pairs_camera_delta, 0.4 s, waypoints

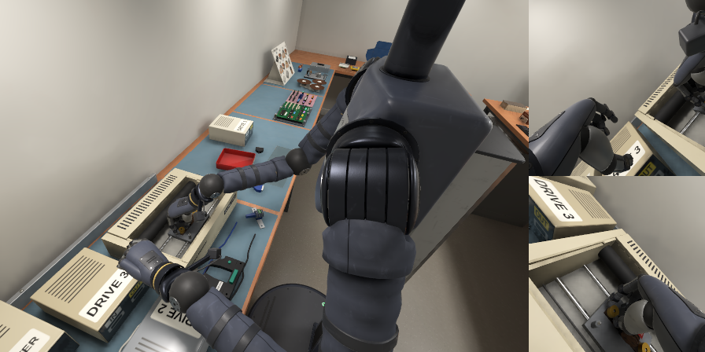R -281 180 848, -10 77 63, -99 -8 -6, 0, tips 3 38 124, 27 58 126, 7 45 69, -10 41 62, -21 40 56. L -309 212 616, -59 43 68, 59 81 0, 40, tips 15 -9 124, 15 -84 126, 6 -44 74, -10 -40 66, -22 -39 60. Base. Camera 764, 10 -77 -63

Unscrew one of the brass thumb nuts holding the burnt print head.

R: position x=+0 y=+0 z=+0 rotation rx=+0.0 ry=+0.0 rz=-0.1 grip=+9 thumb thumb_x=+5 thumb_y=-8 thumb_z=+0 index index_x=-5 index_y=+7 index_z=-1 middle middle_x=+0 middle_y=+0 middle_z=+0 ring ring_x=+0 ring_y=+0 ring_z=+0 little little_x=+0 little_y=+0 little_z=+0 | L: position x=+0 y=+0 z=+0 grip=-1 thumb thumb_x=+0 thumb_y=+1 thumb_z=+0 index index_x=+0 index_y=-1 index_z=+0 middle middle_x=+0 middle_y=+0 middle_z=+0 ring ring_x=+0 ring_y=+0 ring_z=+0 little little_x=+0 little_y=+0 little_z=+0 | base forward=+0 left=+0 turn_left=+0.0
